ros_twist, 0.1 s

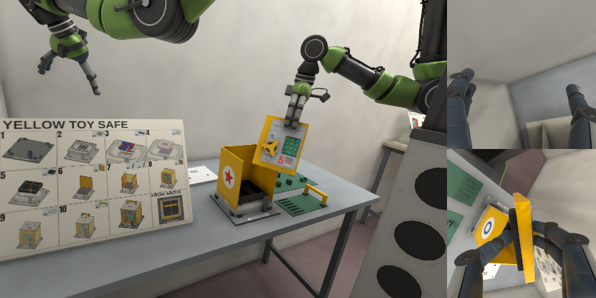R 246 -15 278, -24 52 -82, -45 69 57, 23, tips 0 -19 145, 12 21 147, -12 21 146. L 702 479 339, 59 -2 -81, -50 -79 -35, 126, tips 0 75 145, 12 -74 147, -12 -74 147. Base. Camera -138 570 410, 72 -62 -32, -62 -78 11

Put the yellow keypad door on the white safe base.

right_twist: {linear: {x: 0.006, y: 0.102, z: -0.117}, angular: {x: -0.61, y: -0.77, z: 1.62}}
right_gripper: {position: 0.008}
right_thumb: {thumb_x: 0.000, thumb_y: 0.000, thumb_z: 0.000}
right_index: {index_x: 0.000, index_y: 0.000, index_z: 0.000}
right_middle: {middle_x: 0.000, middle_y: 0.000, middle_z: 0.000}
left_twist: {linear: {x: 0.000, y: 0.000, z: 0.000}, angular: {x: 0.00, y: 0.00, z: 0.00}}
left_gripper: {position: 0.126}
left_thumb: {thumb_x: 0.000, thumb_y: 0.000, thumb_z: 0.000}
left_index: {index_x: 0.000, index_y: 0.000, index_z: 0.000}
left_middle: {middle_x: 0.000, middle_y: 0.000, middle_z: 0.000}
cmd_vel: {linear: {x: 0.000, y: 0.000}, angular: {z: 0.00}}
